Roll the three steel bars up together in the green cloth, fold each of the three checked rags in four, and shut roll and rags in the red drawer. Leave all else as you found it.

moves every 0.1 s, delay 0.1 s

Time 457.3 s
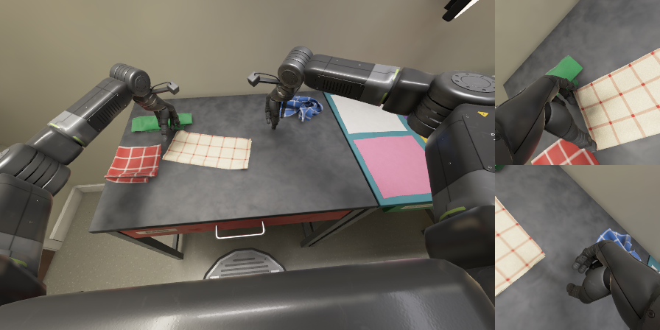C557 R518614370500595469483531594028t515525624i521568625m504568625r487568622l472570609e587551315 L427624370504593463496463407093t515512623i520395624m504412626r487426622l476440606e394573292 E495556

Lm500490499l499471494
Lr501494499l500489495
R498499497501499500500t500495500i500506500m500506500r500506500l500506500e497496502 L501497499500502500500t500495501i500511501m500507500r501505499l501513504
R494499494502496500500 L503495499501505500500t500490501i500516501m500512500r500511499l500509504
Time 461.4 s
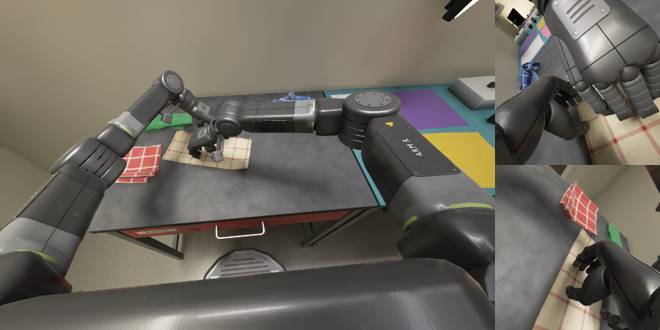C557 R460630346500599511401498513038t515520624i521574625m504574625r487574622l472576609e558564321 L464630371503600506401502512038t515480625i521427625m504426625r488426622l473424609e416579302 E495556

R501507499 L500507499
R501512499 L501512499
R500515499 L501515499
R500513499 L501513499
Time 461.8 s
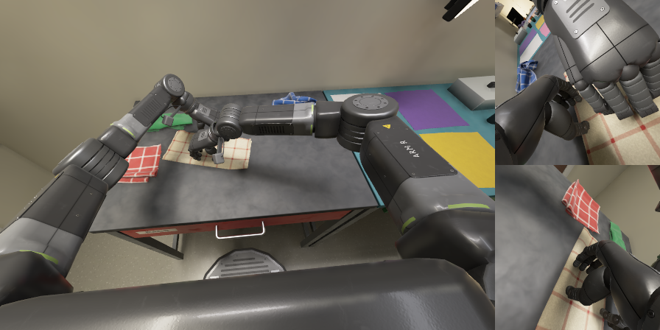C557 R460634346500599511401498513038t515520624i521574625m504574625r487574622l472576609e558566320 L464634371503600506401502512038t515480625i521427625m504426625r488426622l473424609e417580301 E495556

R501509499 L500509499
R501505499 L501504499
Rt501500500
hold
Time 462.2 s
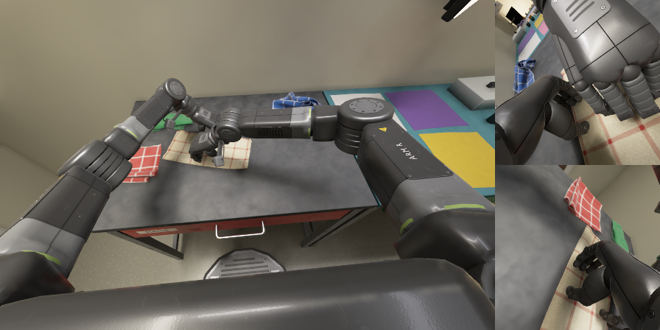C557 R460636346500599511401498513039t514520624i521573625m504574625r487574622l472576609e557568321 L464636372503600507401502512038t515480625i521427625m504426625r488426622l473424609e418581302 E495556

hold
hold
Rt501503500i500499500m500499500r500495500l500496500 Lt500497499i500501500r500504500l500504500
R502505499500499501500t502511498i500495499m500497499r500494500l500495500 Lt501490498i500504499m500502499r500505500l500505500
Rt502519496i500491498m500495499 Lt501483496i500508498m500504499
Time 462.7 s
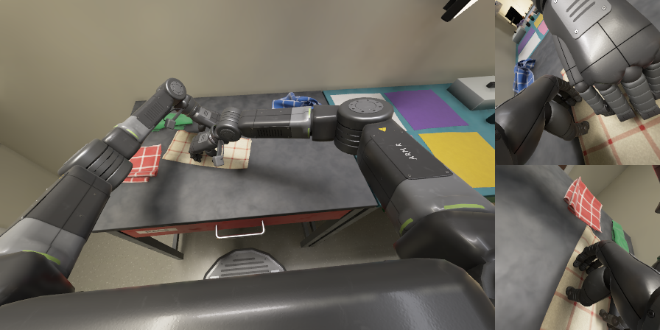C557 R460636346500599511401498513039t514520624i521573625m504574625r487572622l472574609e556568321 L464636372502600507401502512038t515479624i521427625m504426625r488428622l473426609e418581302 E495556

Rt502520496i500490498m500495499l500497500 Lt502481495i499510498m500505499
R501504499500500501500t502514497m500496499r500498500l500497500 L499503499500500499500t502486497r500502500l500502500
R502503499t502509498i500494499m500496499r500497500l500496500 Lt501491498i500506499m500504499r500503500l500503500
Ri500494500m500496500r500496500l500496500 Lt500494499i500505500m500504500r500504500l500504500
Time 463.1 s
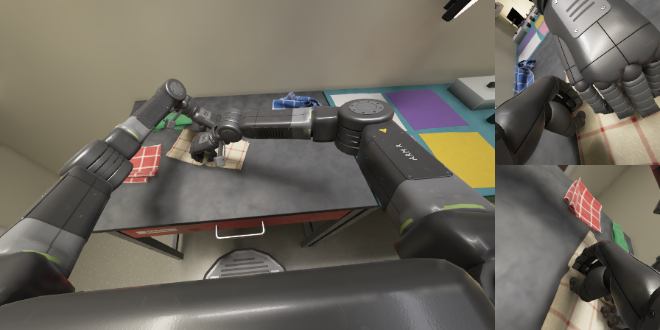C557 R460636346498599511401497512015t515537621i521565623m504568624r487568622l472569609e557568320 L465636371504600507401503512013t517461620i520436623m504431624r488432622l473430609e419581302 E495556

R502503499500500500500t501507498i500494500m500496500r500496500 L499501499499500500500i500506500m500505500l500504500
Rt501508498i500493499m500497500r500497500l501497500 Lt500495499i500506499r500503500l500503500
R502503498500500500500i500493499m500497500r500497500l501497500 L500502499500500500500t500495499i500507499m500504500r500503500l500503500
Rt501509497m500496499l500497500 L500502499500500500500t500494499m500503500r500504500l500503500
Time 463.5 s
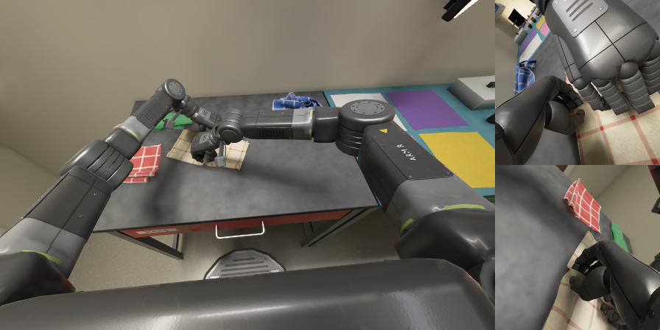C557 R460636346497599512401496512010t516538621i521562624m504565624r487563622l472565609e558569320 L464636371505600506401504512006t517458620i521438624m504436624r488436622l472434609e419581302 E495556

R502503498500500500500t501509497i500494499r500497500l500497500 Lt500494498i500507498m500503499l500503500
Ri500494499m500496499 L499502499500500499500t500493498i500507498m500503499r500503500l500503500
R502503498499500501500t500509497i500494499 Lt500493497i500508498m500504499l500503500
Ri500495499m500496499r500498500l500498500e501499500 Lr500502500
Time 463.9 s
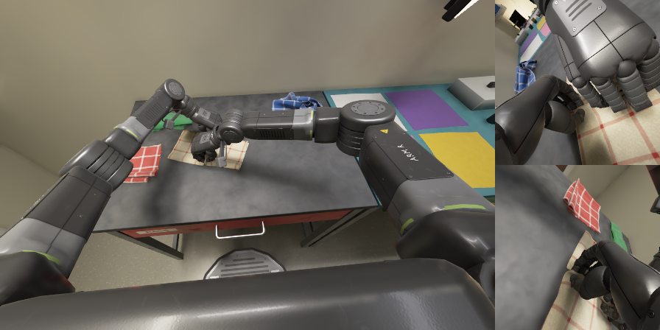C557 R460636346496599512401495512004t517542621i521558623m504563624r487561622l472562609e558569320 L464636371506600506401505512003t517457621i521440624m504438624r488440622l472438609e419581302 E495556

Rt500508497m500496499r500498500
R501503498500500500500i500495499m500495499r500497500l500498500 L500502499500500500500t500493498
R501503498t500508497 Lr500501500l500501500
Rl500499500 Lt500492498i499508498m501503500
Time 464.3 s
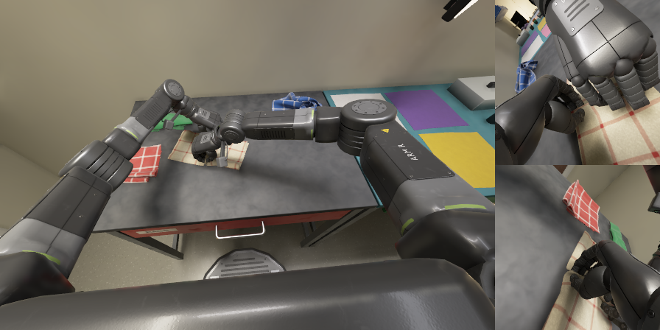C557 R460636346495599512401493513002t517542621i521557624m504561624r487559622l472560609e559568320 L464636371506600506401506512002t517457621i521440624m504439624r488441622l472439609e419581302 E495556

R502503498500500500500t500509497i500494498m500497499r500498500l500499500 L500502499500500499500t500492497r500501500
Rl500499500 Lm500504499r500501500l500501500
R501503498500500500500t500510497l500499500 Lt500491496i500509497r500502500l500502500
R501503498m500496499l500499500 Lm500504498
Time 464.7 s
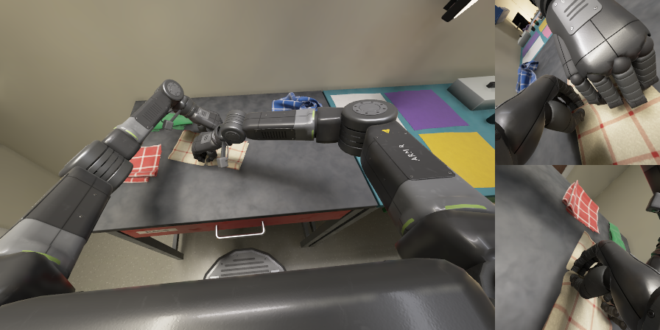C557 R460636347494599512401493513002t517542621i521557624m504560624r487557622l472559609e559569320 L464636372508600506401507512001t517457621i521440625m504439625r488443622l472441609e419581302 E495556

Ri499493498 Lt500491497
Rr500498499l500499500
R501503498t500510496 Lm500504499
Ri500492498m501496499l500499500 Li499509497
Lt500491496
Lt500490496r500501500
Rt501512496m500496499r501498500l500499500 Li499510497m500504498
Ri500492497
Rm500496498
Ri500491497m500495498r500498500l500499500 Lm501504499l500501500
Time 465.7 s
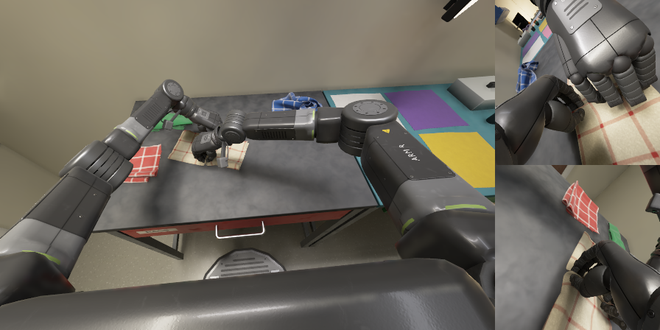C557 R460636347494599512401492512001t517542622i521558625m504558625r488555622l472556609e559569320 L464636372508600506401507512001t517456621i521441625m504440625r488445622l472442609e418581302 E495556

R501501498t500511496m500496498 L500500499t500491497i500509497
R501497498t500510497i500492498 L500496499t500492498
R501490498t500509497 L500490499t500493498i499508498
R501483498r500498499 L501483499i499508498r500501500e494492502
R501477499i499491497m500496499l500499500 L501477498l501501500
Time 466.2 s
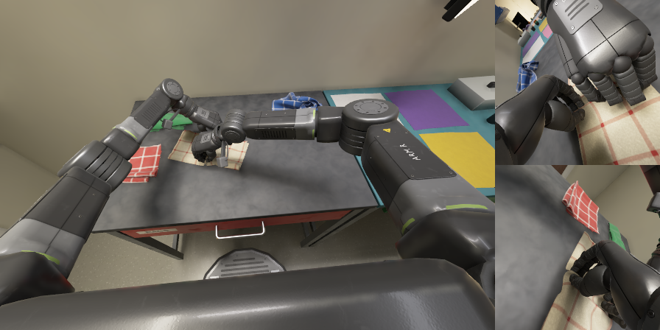C557 R460635346495599511401493513000t517542623i521558625m504557624r487554622l472555609e560568320 L464635371507600506401507512001t517457622i521442625m505441625r488445622l472443609e418581301 E495556

R501475498 L501475498500500500500t500492497m500504499r500502500
R501479498r500499500 L501478498
R500483499r500499500l501499500 L501483499l500501500
R500490499 L500490500
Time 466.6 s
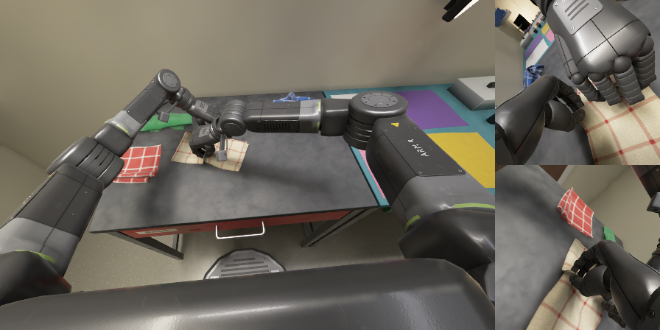C557 R460627346495599512401493513000t517542623i521558625m504557625r487553621l472555609e561564321 L464627371507600506401507512001t516457622i521442625m504442625r488447622l473444609e415578302 E495556

R500495499 Li500508498
L500498499
Ll500501500
Lt500491497i499508497m500504498r500501500
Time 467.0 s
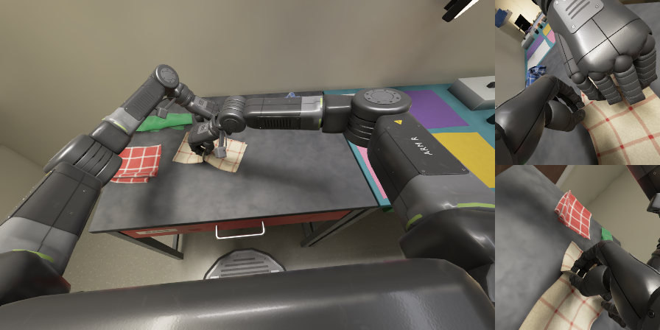C557 R460625346495599512401493513000t517542623i521558625m504557625r487552622l473554609e561563321 L464625371507600506401507512001t517458623i521443626m504442625r488447622l472445609e415577302 E495556

hold
L501499499
hold
L502499499
hold
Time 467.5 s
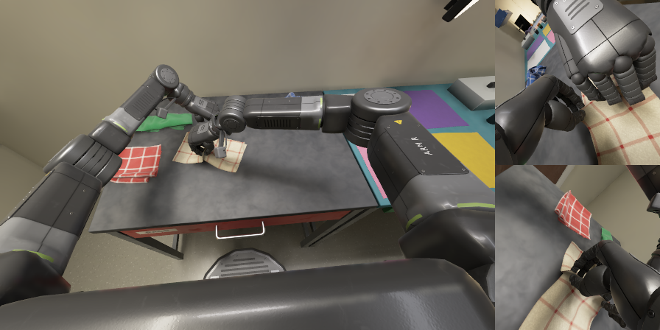C557 R460625346495599512401493513000t517542623i521558625m504557625r487552622l473554609e561563321 L464625371507600506401507512000t516458623i521443625m504443624r488448622l472446609e415577302 E495556

hold
hold
R501492499 L501492499
R501485499 L501485499
R501476498500499500500 L501476499500499500500
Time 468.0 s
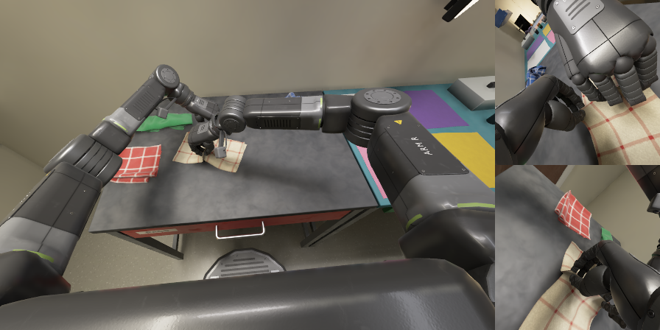C557 R460625346495599512401493513000t517542623i521558625m504557625r487552622l473554609e561562321 L465624371507600506401507512000t516458623i521443625m504443624r488448622l472446609e415577302 E495556

R502473497 L501473498
R503471497500499500500e504483502 L502470497500499500500
R503471497500499500500e504482502 L502471497500499500500
R504473497 L503473496500498500500
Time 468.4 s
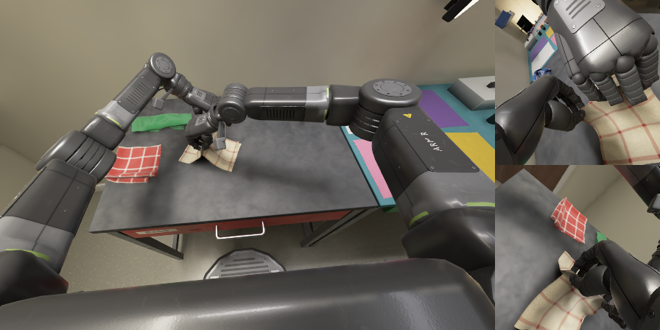C557 R461615345494599512401493512000t517542623i521558625m504557625r487552622l473554609e563558321 L465615371507600506401507511000t516458623i521443625m504444624r488448622l472446609e413574302 E495556

R504475496500498500500 L503475496
R506475493500497500500 L505475494500498500500e493490500
R509475491500497500500 L507475491500497500500
R513476487500497500500 L509476487500496500500
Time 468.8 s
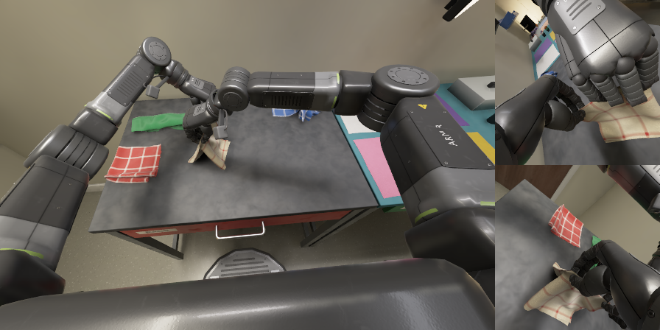C557 R462606344494599511401493509000t517542623i521558625m504557625r487552622l473554609e565552322 L466605370507600506401507509000t516458623i521443625m504444624r488448622l472446609e410571302 E495556

R515478483500496500500 L511477484500496500500
R516480480500496500500 L513480481500496500500
R517483479500496500500 L514483480500496500500
R518488480499497500500 L514488479500497500500
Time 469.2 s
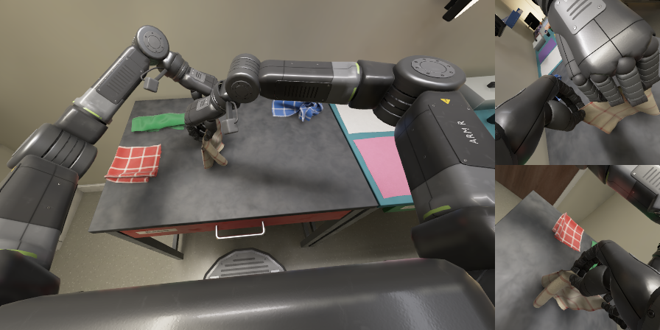C557 R467598339494599511400493504000t517542623i521558625m504557625r487552622l473554609e571548321 L470597364507600507400506504000t516458623i521443625m504444624r488448622l472446609e406569301 E495556

R517492480499496500500e517494495 L513492480500497500500
R516495479499496500500 L513496480500497499500
R516497479500496499500 L513497479500496499500
R516498478500497499500 L513498478500496500500
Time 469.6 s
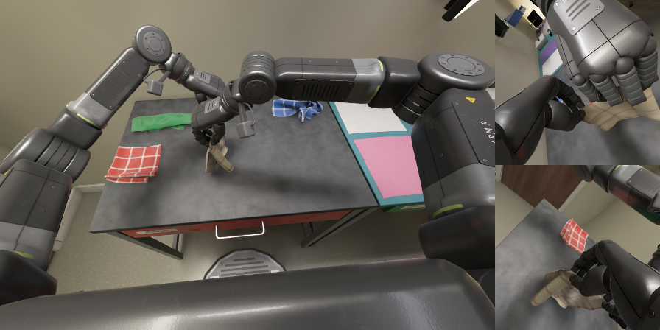C557 R473594331493599511400493500000t517542623i521558625m504557625r487552622l473554609e578546319 L474594357506600507400506500000t516458623i521443625m504444624r488448622l472446609e403570299 E495556

R516498477500497500500 L513497477500497500500
R517498476500497500500 L514498476500497500500
R517499476500497500500 L514498476500497500500
R516499476500496500500 L513499476500497500500
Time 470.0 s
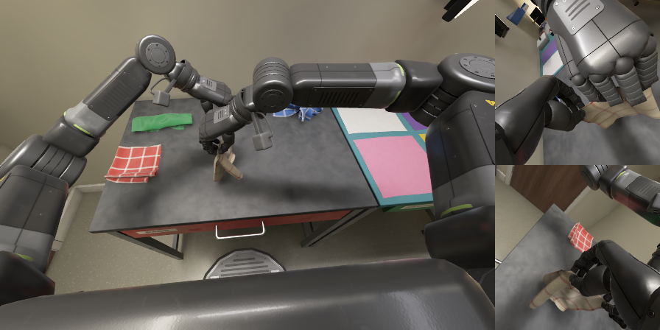C557 R479594323493599511400493496000t517542623i521558625m504557625r487552622l473554609e584546317 L479594349506600508400507495000t516458623i521443625m504444624r488448622l472446609e400572297 E495556

R514499478 L512498478499497500500
R511499482499497500500 L509499482
R508499486 L507499486500499500500
R505499492 L504499492500499500500e497498499
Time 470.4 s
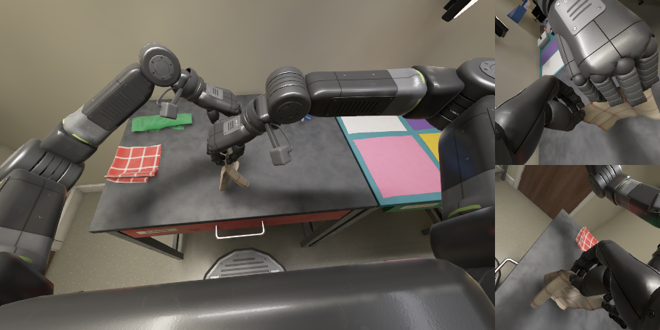C557 R485594316492599510401493492000t517542623i521558625m504556625r487552622l473554609e590546314 L484593341506600507401506491000t516458623i521443625m504444624r488448622l472446609e399574296 E495556

hold
hold
hold
hold
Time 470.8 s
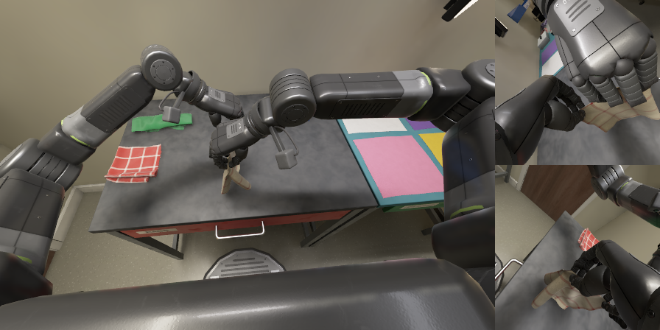C557 R486594314492599510401493491000t517542623i521558625m504556625r487552621l473554609e591546314 L485593340506600507401506490000t516458623i521443625m504444624r488448622l472446609e398573295 E495556

hold
L499499499
hold
hold
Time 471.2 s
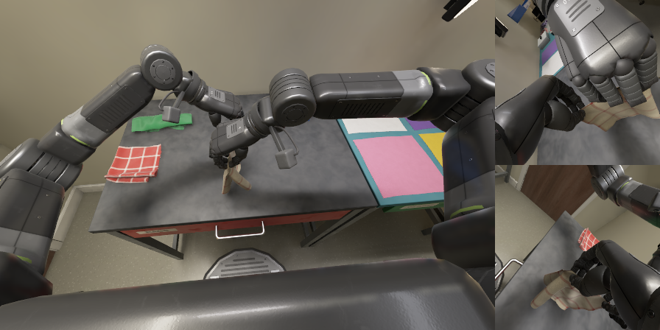C557 R486594314492599510401493491000t517542623i521558625m504556625r487552621l473554609e591546314 L485593340506600507401506490000t516458623i521443625m504444624r488448622l472446609e398573295 E495556

hold
hold
hold
hold
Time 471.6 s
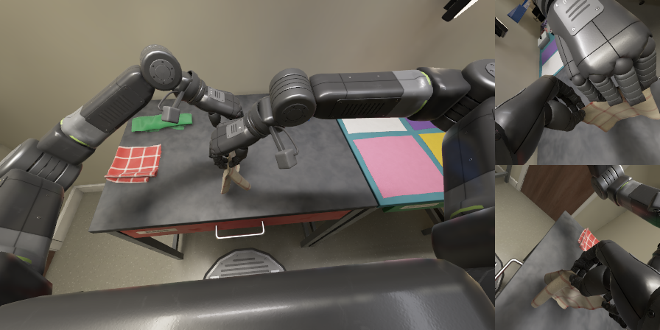C557 R486594314492599510401493491000t517542623i521558625m504556625r487552621l473554609e591546314 L485593340506600507401506490000t516458623i521443625m504444624r488448622l472446609e398573295 E495556

hold
R500499499501500500500
hold
hold
hold
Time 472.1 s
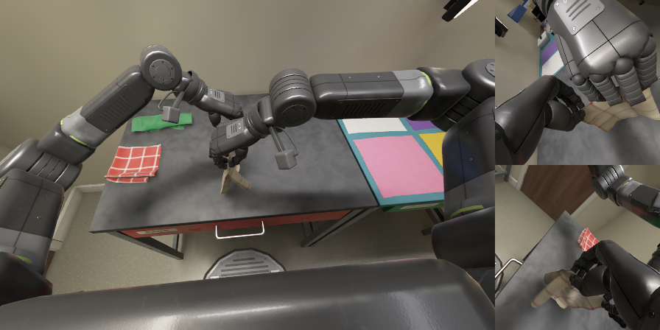C557 R486594314492599510401493491000t517542623i521558625m504556625r487552621l473554609e591546314 L485593340506600507401506490000t516458623i521443625m504444624r488448622l472446609e398573295 E495556

hold
hold
hold
hold
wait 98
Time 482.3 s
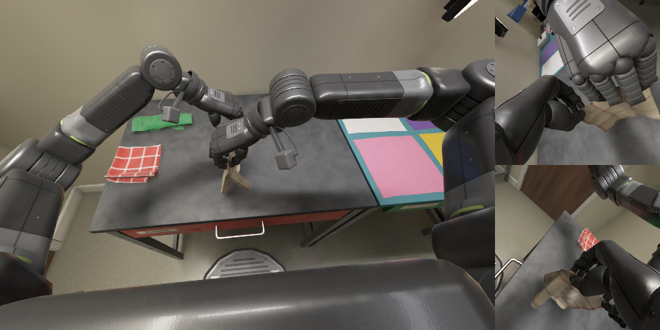C557 R486594314492599510401493491000t517542623i521558625m504556625r487552621l473554609e591546314 L485593340506600507401506490000t516458623i521443625m504444624r488448622l472446609e398573295 E495556

hold
hold
hold
hold
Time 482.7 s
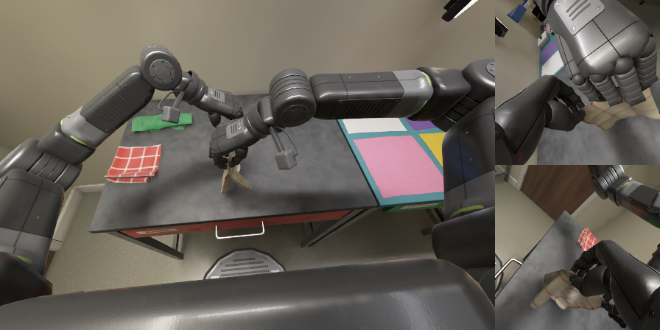C557 R486594314492599510401493491000t517542623i521558625m504556625r487552621l473554609e591546314 L485593340506600507401506490000t516458623i521443625m504444624r488448622l472446609e398573295 E495556

hold
hold
hold
hold
hold
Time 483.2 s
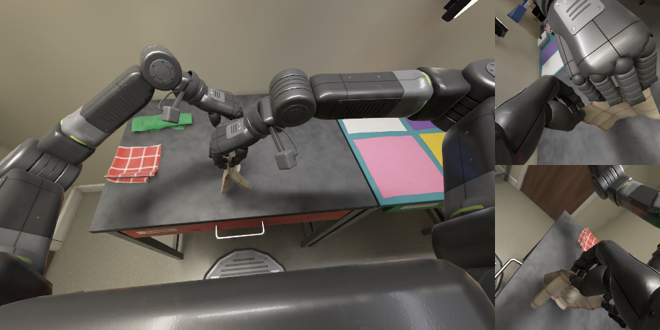C557 R486594314492599510401493491000t517542623i521558625m504556625r487552621l473554609e591546314 L485593340506600507401506490000t516458623i521443625m504444624r488448622l472446609e398573295 E495556

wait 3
R499505499500500499500e498498501 L499504499500500499500
R498511498500500497500 L498510499501500497500
R494516498500500495500 L494516499501500495500
R490518498501500494500 L490519498501500494500
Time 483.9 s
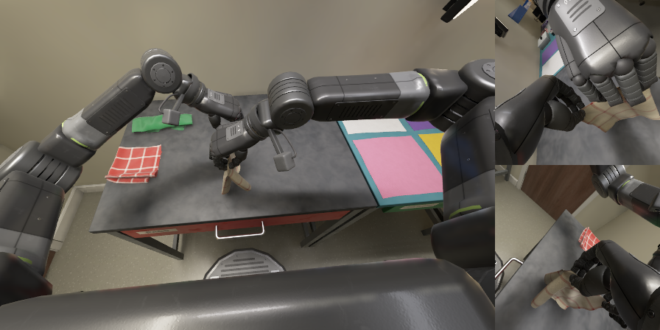C557 R485596314494599510401495491000t517542623i521558625m504556625r487552621l473554609e590546314 L484596340507599507401508490000t516458623i521443625m504444624r488448622l472446609e397575294 E495556

R484515498501500493500 L483516498500500493500
R479512497501500493500 L478512497501500493500
R475510496501500492500 L475509497501500492500
R474509496501500493500 L475509496501500492500
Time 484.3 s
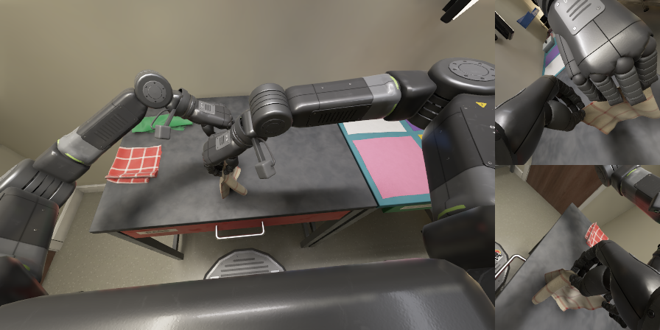C557 R481603314502599511400503491000t517542623i521558625m504556625r487552621l473554609e581547318 L479602340516598508402516490000t516458623i521443625m504444624r488448622l472446609e392580287 E495556

R475509496501500493500 L476510497500500493500
R476509497501500493500 L476510497500500493500
R477510497501500493500e461496506 L477510497501500493500
R477510497501500493500 L477511497501500493500
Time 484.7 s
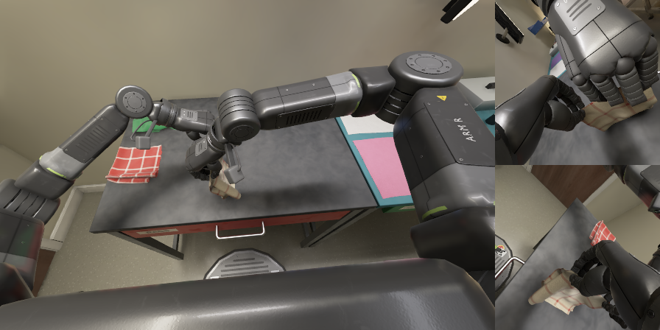C557 R472607313512599512401513491000t517542623i521558625m504556625r487552621l473554609e566547322 L471606339525596509404526491000t516458623i521443625m504444624r488448622l472446609e386584279 E495556

R478512497501500494500 L478513497501500494500
R479513497501500494500 L479514498500500494500
R481515497501500494500 L480515498500500494500
R481515497501500494500 L481516497500500494500
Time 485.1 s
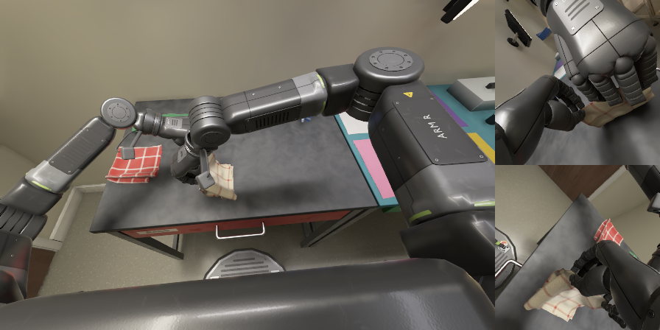C557 R463611312521597513403522491000t517542623i521558625m504556625r487552621l473554609e553546323 L462611338534594510407534491000t516458623i521443625m504444624r488448622l472446609e382587270 E495556

R481516497501500494500r500499500 L481516497501500494500
R481516498501500495500 L482517497501500494500
R482517498501500495500e470515495 L482516498501500494500
R483517498501500495500e472521494 L482517498500500495500
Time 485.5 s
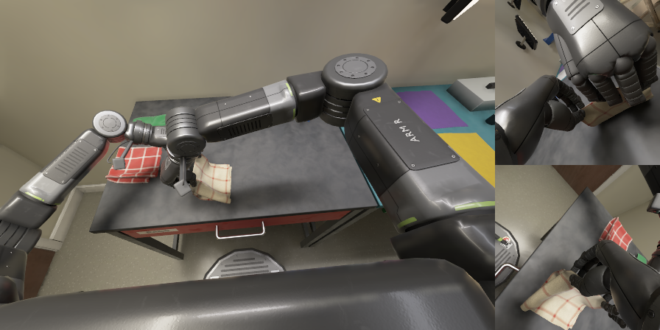C557 R456617311529595513405530491000t517542623i521557625m504556625r487552622l473554609e541549322 L455617337541590511410542491000t516458623i521443625m504444624r488448622l472446609e381590264 E495556

R483517497500500494500e473526492 L482517498500500495500
R482517497501500495500e473528490 L482518497501500495500
R482517497501500495500e474528488 L483518497501500495500
R483518497501500496500e475527487 L483518497501500495500
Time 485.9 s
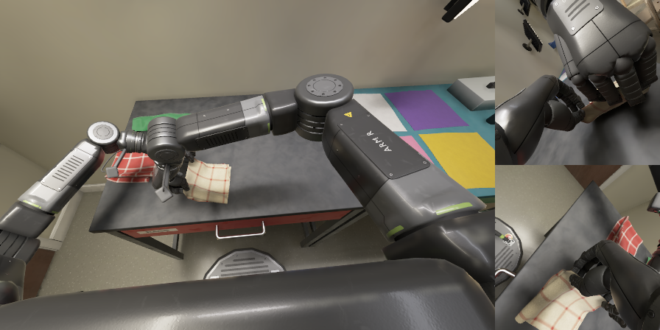C557 R450624311536592514407537491000t517542623i521557625m504556625r487552622l473554609e531557319 L448623336548587511413549491000t516458623i521443625m504444624r488448622l472446609e380592260 E495556

R484516498501500496500e476526486 L485516498500500496500
R487515498501500496500e479524486 L486514498500500496500
R490511499e483519488 L490511499500500497500
R493508499500500498500e487513490 L493508499
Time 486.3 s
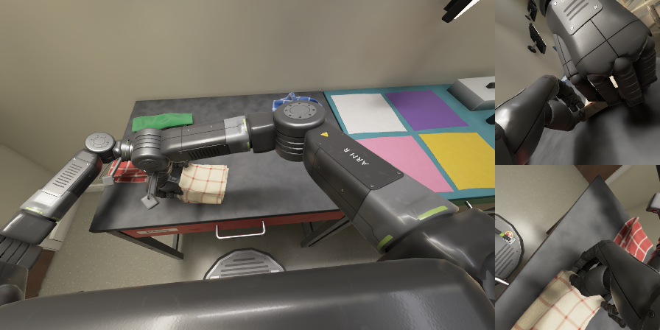C557 R443630310541590514410542492000t517542623i521557625m504556625r487552622l473554609e522567315 L442629336553584512416554492000t516458623i521443625m504444624r488448622l472446609e381595257 E495556

R496504499e492507494 L497504499
hold
L501499499500500500500
L501499499
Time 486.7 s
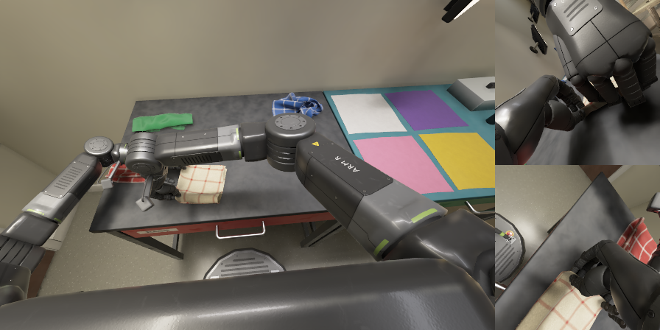C557 R441633310543589514411544492000t517542623i521557625m504556625r487552622l473554609e519571312 L440632336554583512417556492000t516458623i521443625m504444624r488448622l472446609e382596257 E495556

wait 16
Rt499508497i500493498m501498499r500501500 Lt500492497i500507498m500501500r500499500
Rt499500499i500499499m501503500r500507501l499506501 Lt500500499i500501499m500497501r499494501l499494500
Rt498488501i500507500m500509501r500511500l499509500 Lt499512501i500492500m500490501r500486500l500491500
Rt498483501i500511500m500512500r500515500l500515500 Lt499517502i500488500m500488501r500489500l500487500
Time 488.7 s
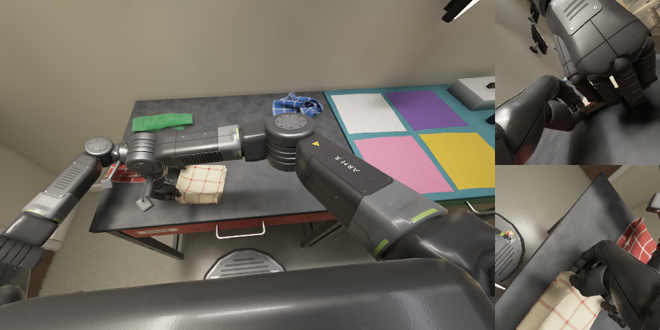C557 R441633310543589514411544492002t517541623i521557625m504558625r487555622l472557610e519570312 L440632336555583512417556492001t516458623i521443625m504443625r487445622l472443609e382596257 E495556

Rt498483502i500512501 Lt499517502r501492499
Rt500491501i500506500m500505500r500508500l501508500 Lt500509501r500494500l500491500
Rt500497500r500503500l500504500 Lr500495500
hold
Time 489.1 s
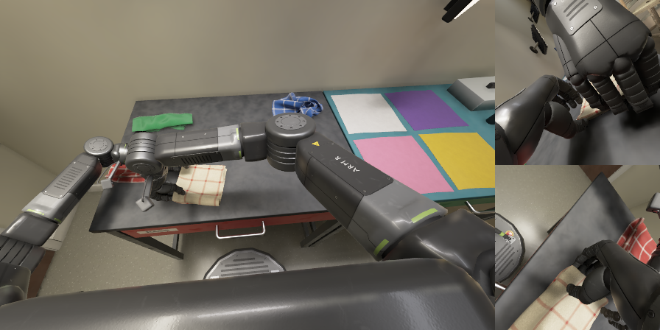C557 R441633310543589514411544492030t515524624i521569625m504569625r487569622l473570609e519570312 L440632336555583512417556492028t515475625i521431626m504432625r488433622l472430609e382596257 E495556

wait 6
L502499499
hold
hold
hold
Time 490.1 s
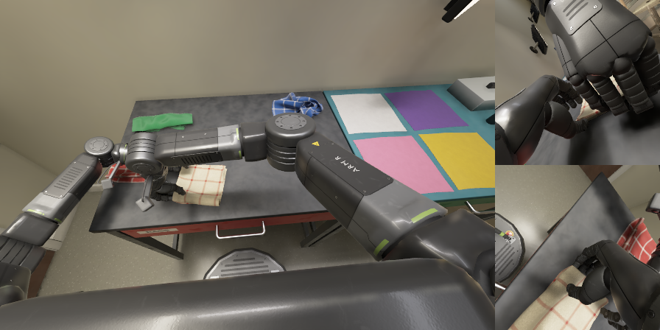C557 R441633310543589514411544492030t515524624i521569625m504569625r487569622l472571609e519570312 L440632336555583512417556492029t515476625i521431626m504432625r488431622l472428609e382596257 E495556

R498496499 L498496499
R494493498500500501500 L495493499500500501500
R491489498500500502500 L491489498500500502500
R492487498500500504500 L491486498500500504500
R495485499500500506500 L495484499500500506500
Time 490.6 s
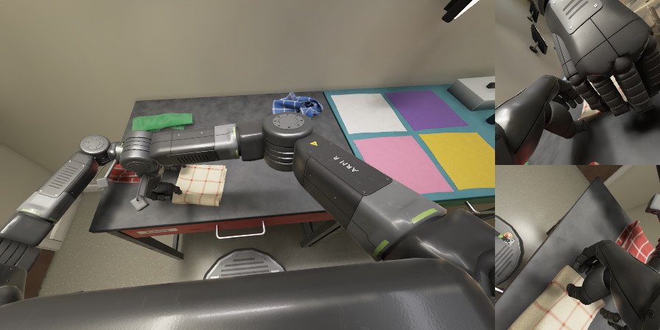C557 R439630310541590514410543492030t515524624i521569625m504569625r487569622l472571609e518570312 L438630335553584512416554492029t515476625i521431626m504432625r488431622l472428609e381595256 E495556

R500483499500500509500 L500482500499500509500
R503482500499500511500 L503481500499500511500e489482504
R503481500499500512500 L502481499499500511500
R502484499499500509500 L502484499499500509500
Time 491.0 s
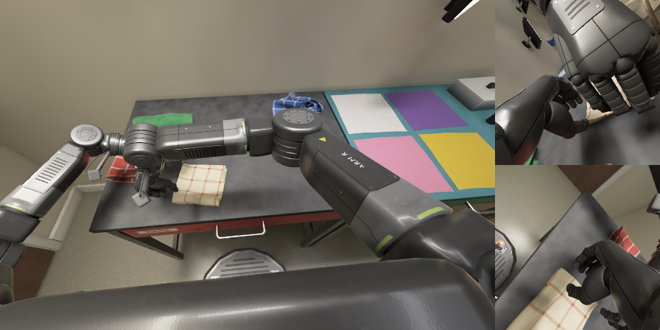C557 R438624310531594514406532491030t515524624i521569625m504569625r487569622l472571609e522569314 L437624335543589511411544491029t515476625i521431626m504432625r488431622l472428609e378590257 E495556

R501488499499500506500 L501488499499500506500
R501493499 L501493499
R501497499500500502500 L501496499500500501500
hold
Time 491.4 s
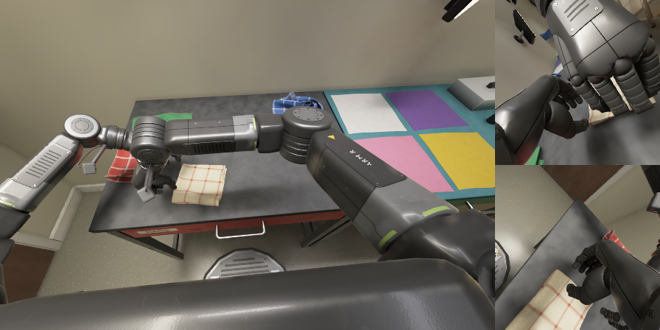C557 R437621310524596513404525491030t515524624i521569625m504569625r487569622l472571609e527569316 L436620335537592510408538491029t515475625i521431626m504432625r488431622l472428609e375585258 E495556

hold
L501499499
hold
hold
R502499499
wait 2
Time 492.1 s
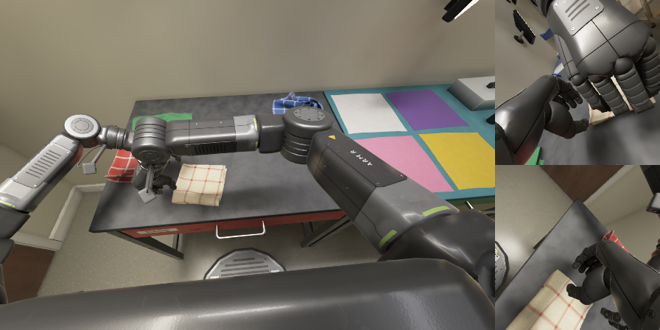C557 R438621310523596513403524491030t515524624i521569625m504569625r487569622l472571609e527569316 L437620335537592510408538491029t515475625i521431626m504432625r488431622l472428609e375585258 E495556

hold
R506495500500502501500t500497500i500504500m500504500r500504500l500504500 L501495499500497501500t500502500i500498500m500498500r500498500l500499500
R511491501499505502500t500492500i500509500m500509500r500509500l500509500 L500491499499493501500t500507500i500493500m500492500r500493500l500493500
R519485503499508503500 L499485499498488502500t500508500i500492500m500491500r500492500l500492500
R523482504498510504500 L499483500497485502500t500507500
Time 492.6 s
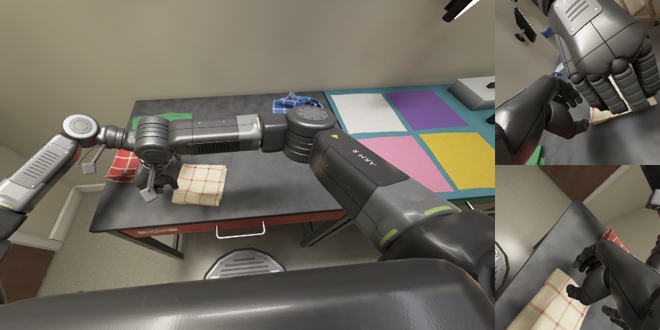C557 R439620310522597512403523494036t515522624i521573625m504573625r487573622l472575610e530569316 L436619335536593511408537487033t515477625i521429626m504429625r488428622l472426610e375585257 E495556

R526481506498511504500 L499481500497483502500r500497500
R527481508498512504500 L499482501498483502500
R528482510498512504500 L499482501498483502500
R529483511498512504500e532495505 L500483502498483502500
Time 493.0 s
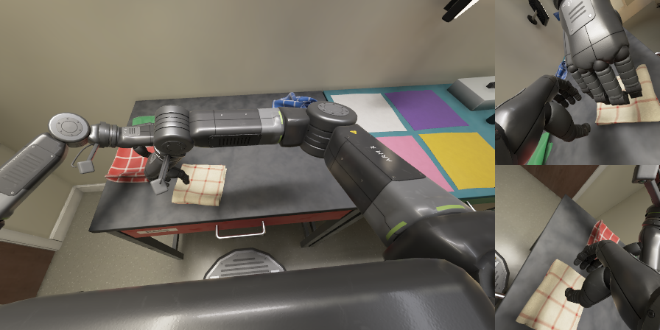C557 R448613312519598507402518507046t515517624i521578625m504578625r487578622l472580610e540569319 L435613336530594514412534467046t515484625i521423626m504422625r488422622l472420609e370580253 E495556

R530484512498511504500e533495504 L501484502497483502500
R530485513498511504500e533496502 L501486502497483502500
R531487514497511504500 L501487503497483503500
R531489514497512504500 L501487503497482502500
